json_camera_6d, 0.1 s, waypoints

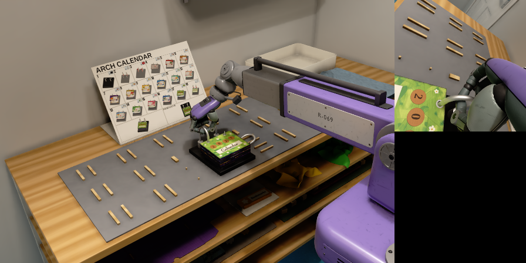R 21 12 1352, 6 86 51, -97 16 -17, 0, tips 17 41 103, 20 53 102, 7 33 73, -8 29 69, -17 31 62. Base. Camera 785, -6 -86 -51
{"arm": {"position": [0.021, 0.012, 1.352], "rotation": [0.231, 0.484, -0.844, -0.971, 0.165, -0.171], "gripper": 0.000, "thumb": [0.017, 0.041, 0.103], "index": [0.020, 0.053, 0.102], "middle": [0.007, 0.033, 0.073], "ring": [-0.008, 0.029, 0.069], "little": [-0.017, 0.031, 0.062]}, "base": [0.000, 0.000, 0.000]}

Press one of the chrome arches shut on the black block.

{"arm": {"position": [0.021, 0.021, 1.357], "rotation": [0.231, 0.474, -0.850, -0.971, 0.169, -0.169], "gripper": 0.000, "thumb": [0.018, 0.042, 0.103], "index": [0.020, 0.051, 0.101], "middle": [0.007, 0.034, 0.078], "ring": [-0.008, 0.030, 0.070], "little": [-0.016, 0.031, 0.064]}, "base": [0.000, -0.001, -0.001]}
